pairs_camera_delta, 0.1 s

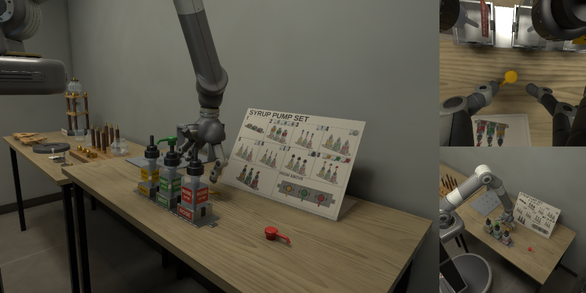R -45 81 925, -8 96 25, -72 -23 66, 48, tips 0 -37 176, 30 124 157, 0 34 178, -30 122 160. Base. Camera 381, 3 -97 -23

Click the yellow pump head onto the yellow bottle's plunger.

position x=-1 y=+21 z=+4 rotation rx=+0.6 ry=+0.2 rz=-0.9 thumb thumb_x=+0 thumb_y=+0 thumb_z=+1 index index_x=+0 index_y=+0 index_z=+0 middle middle_x=+0 middle_y=-1 middle_z=+0 ring ring_x=+0 ring_y=+3 ring_z=-3 | base forward=+0 left=+0 turn_left=+0.0
